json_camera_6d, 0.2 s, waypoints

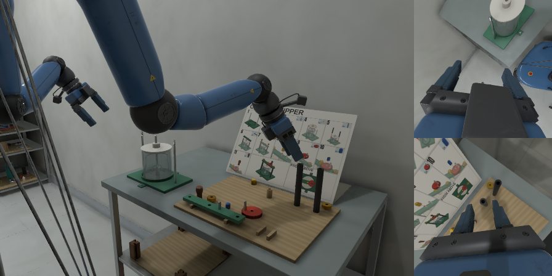R 253 44 870, 53 80 29, 12 26 -96, 42. L -413 -86 1138, 55 73 40, -20 58 -79, 94. Base. Camera 453, 0 -96 -27
{"right": {"position": [0.253, 0.044, 0.870], "rotation": [0.842, -0.538, -0.038, 0.125, 0.263, -0.957], "gripper": 0.042}, "left": {"position": [-0.413, -0.086, 1.138], "rotation": [0.810, -0.358, -0.464, -0.199, 0.578, -0.792], "gripper": 0.094}, "base": [0.000, 0.000, 0.000]}

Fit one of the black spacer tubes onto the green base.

{"right": {"position": [0.263, 0.060, 0.876], "rotation": [0.842, -0.538, -0.038, 0.125, 0.263, -0.957], "gripper": 0.042}, "left": {"position": [-0.413, -0.086, 1.138], "rotation": [0.810, -0.358, -0.464, -0.199, 0.578, -0.792], "gripper": 0.094}, "base": [0.000, 0.000, 0.000]}
